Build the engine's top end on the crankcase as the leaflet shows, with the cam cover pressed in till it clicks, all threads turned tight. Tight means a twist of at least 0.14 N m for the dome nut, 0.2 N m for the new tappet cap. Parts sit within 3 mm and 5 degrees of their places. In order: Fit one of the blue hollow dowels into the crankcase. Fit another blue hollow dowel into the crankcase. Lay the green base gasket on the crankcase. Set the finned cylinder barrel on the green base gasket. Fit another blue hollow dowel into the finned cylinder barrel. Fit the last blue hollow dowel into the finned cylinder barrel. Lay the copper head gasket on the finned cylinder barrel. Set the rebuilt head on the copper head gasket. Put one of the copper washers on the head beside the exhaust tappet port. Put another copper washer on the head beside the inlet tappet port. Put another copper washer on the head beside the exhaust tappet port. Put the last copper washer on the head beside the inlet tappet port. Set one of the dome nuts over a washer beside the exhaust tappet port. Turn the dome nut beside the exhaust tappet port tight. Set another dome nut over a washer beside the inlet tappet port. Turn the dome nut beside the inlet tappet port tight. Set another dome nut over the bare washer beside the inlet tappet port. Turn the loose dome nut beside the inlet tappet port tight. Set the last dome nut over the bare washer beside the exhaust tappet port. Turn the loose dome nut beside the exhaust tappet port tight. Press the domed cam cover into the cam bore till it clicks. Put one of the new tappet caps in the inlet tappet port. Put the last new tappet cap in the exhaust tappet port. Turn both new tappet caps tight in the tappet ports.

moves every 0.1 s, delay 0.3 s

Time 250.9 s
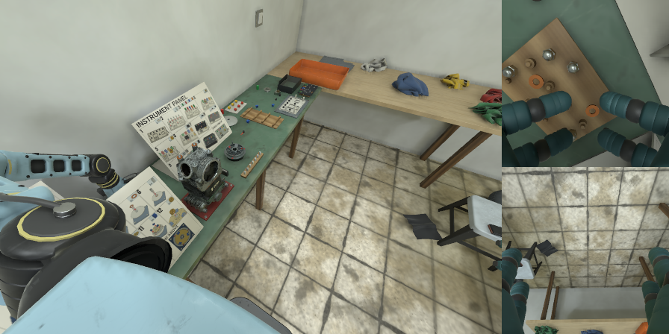C549 R617581266518594529415500553112t519434631i519566631m481566631r481434631e611548176 L383657344505600503548500412020t519518609i519482609m481482609r481519609e384546290 E531549

hold
hold
hold
hold
L501503499500499500500
L502508500
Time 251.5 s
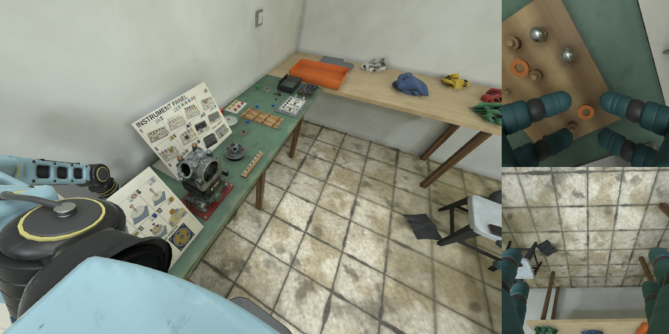C549 R617581266518594529415500553112t519434631i519566631m481566631r481434631e611547176 L381662342505600504556500417020t519518609i519482609m481482609r481519609e385548292 E531549

L502514500
L501517500
L501517499
L500514499
L500510499
L500506500
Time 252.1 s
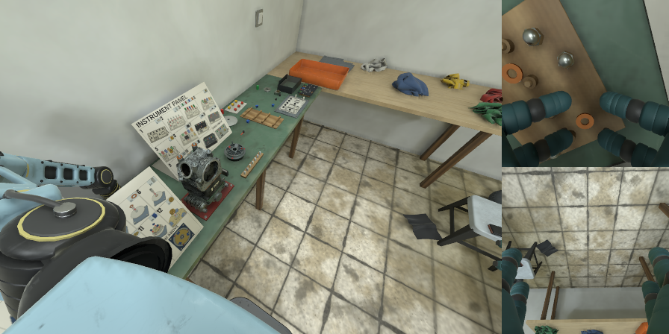C549 R617581266518594529415500553112t519434631i519566631m481566631r481434631e611547176 L382666342505600503556500417020t519518609i519482609m481482609r481519609e386550295 E531549

L500503499
hold
Lm500500501
Lr500501502
Lm500499502
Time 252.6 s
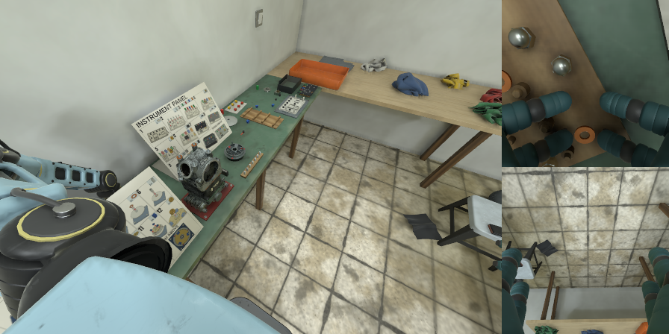C549 R617581266518594529415500553112t519434631i519566631m481566631r481434631e611548176 L382671342505600504557500418020t519518609i519482609m481482608r481518608e387552299 E531549

hold
L499502499
L499502498r500501503
Lm500499503
hold
Lr500502503
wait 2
Lt500495500i500505500m500505501r500496501
hold
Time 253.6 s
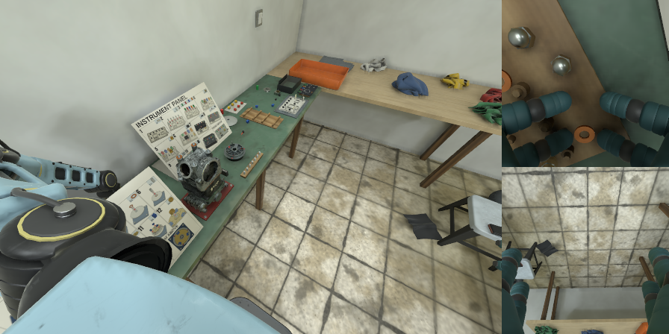C549 R617581266518594529415500553112t519434631i519566631m481566631r481434631e610547176 L381670342504600503557500418020t519518609i519482609m481482609r481518609e387552299 E531549

Lt500495500i500505500m500505500r500495500
L499503499t500495500i500505500m500505501r500496501
Lt500495500i500505500m500504501r500496501
Lt500495500i500505500m500504501r500496501
Lt500495500i500505500m500499501r500501501
Lt500495500i500505500
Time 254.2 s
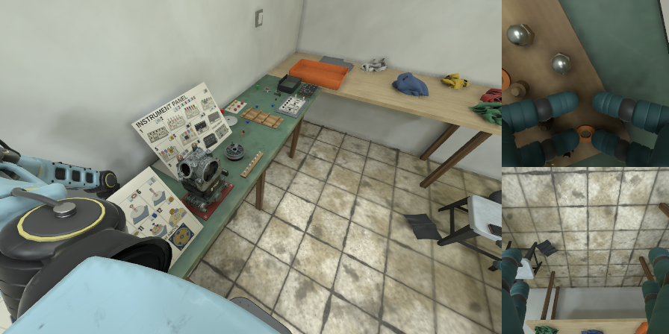C549 R617581266518594529415500553112t519434631i519566631m481566631r481434631e611548176 L381671342504600503557500418008t519512609i519488609m481488608r481513608e387552299 E531549

Lt500499500i500501500m500501500r500499500
Lt500500498i500502498m500503499r500497499
L500500499i500501498
L500495499t500499498i500502497
L500490499i500502498m500504499r500496499
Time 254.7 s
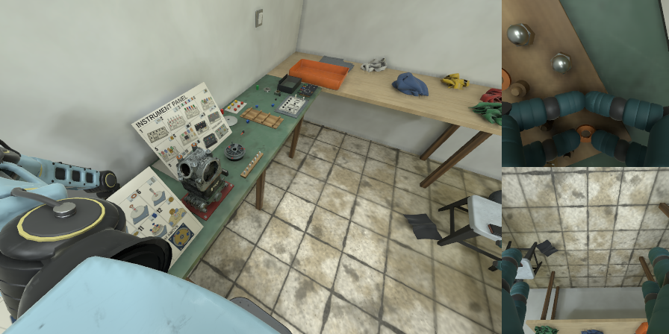C549 R617581266518594529415500553112t519434631i519566631m481566631r481434631e611547176 L381671342504600503557500418000t519507609i519492609m481488608r481513608e387552299 E531549

L500485499m500504498r500496498
L500485499i500501500m500502499r500498499
Lm500502499r500498499
hold
L500499499
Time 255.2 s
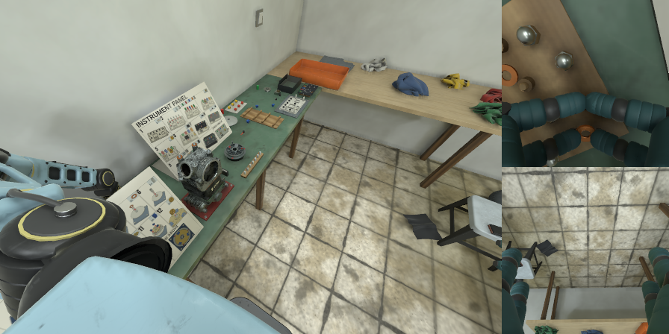C549 R617581266518594529415500553112t519434631i519566631m481566631r481434631e611547175 L382667342505600504557500418000t519507608i519493608m481489609r481512609e386550296 E531549

hold
hold
hold
hold
L500498499
L500496499
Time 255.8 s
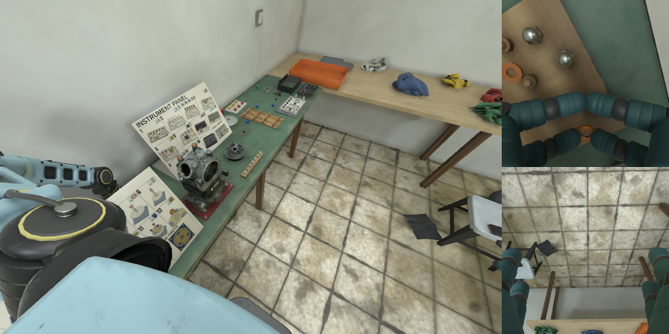C549 R617581266518594529415500553112t519434631i519566631m481566631r481434631e611547176 L382666342505600504556500417000t519507608i519493608m481489609r481512609e386549295 E531549

L500492499
L501489500500501500500
L502485501500502500500
L503482501500502500500
L504478502500503500500
L505476504500504499500
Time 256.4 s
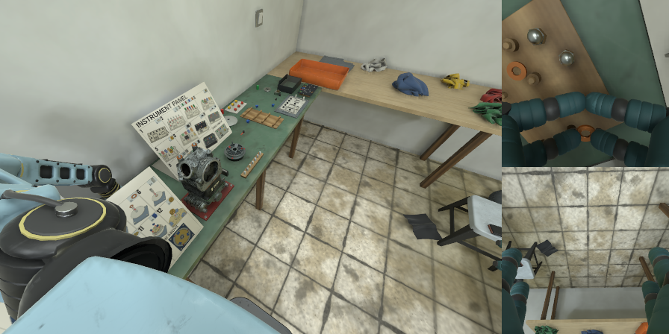C549 R617581266518594529415500553112t519434631i519566631m481566631r481434631e611547176 L382663342505600503556500417000t519507608i519493608m481489609r481512609e385548293 E531549

L507474505500505499500
L508474506499506499500
L509474507499506500500
L510475507499507500500
L510475507500507500500
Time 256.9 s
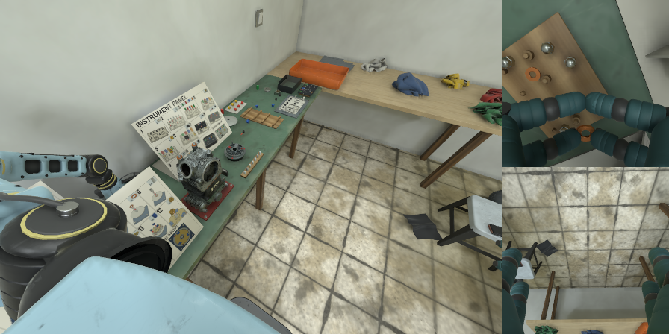C549 R617581266518594529415500553112t519434631i519566631m481566631r481434631e611547176 L384652344505600503550500414000t519507608i519493608m481489609r481512609e384543288 E531549

L510475507500507499500e498499492
L510475507499507499500i500501499e499498494
L510475507499507499500e499499495
L510476507499508499500
L510476507499508499500
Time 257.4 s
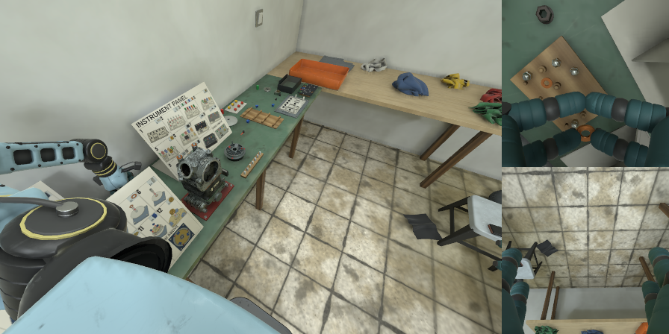C549 R617581266518594529415500553112t519434631i519566631m481566631r481434631e611547176 L388641347506600502542499409000t519507608i519493608m481489609r481512609e383541285 E531549

L510476507500508499500
L510475507500507499500
L510475508500507499500
L510475507499507499500
L511476507499508499500
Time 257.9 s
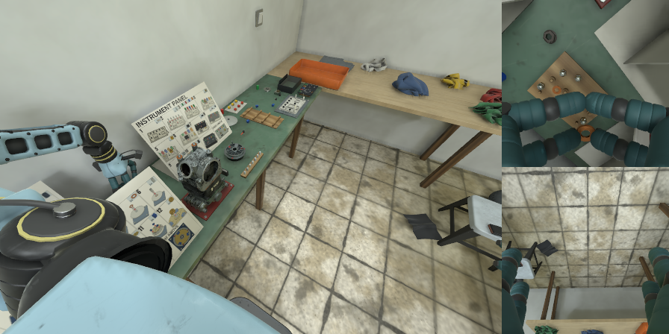C549 R617581266518594529415500553112t519434631i519566631m481566631r481434631e611547176 L393630351507600500531498405000t519507608i519493608m481489609r481512609e383540283 E531549

L511476507499508500500
L512476507500508500500
L512477506500508499500
L513477505500507499500
L514478505499507499500
